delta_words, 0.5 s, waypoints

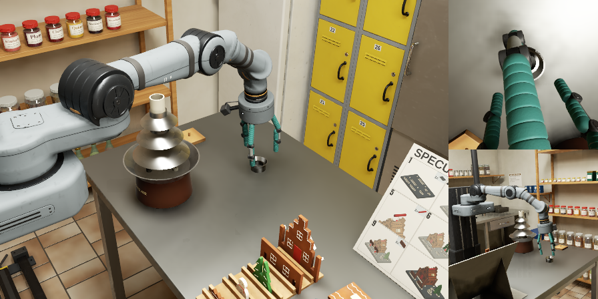R 110 805 1188, 9 99 10, 62 3 -78, 94. Base. Camera 1748, 0 56 83, 100 -1 0

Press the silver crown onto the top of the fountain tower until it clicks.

R right 2 down 23 near 1 tipaway 0 close 18 B500501500
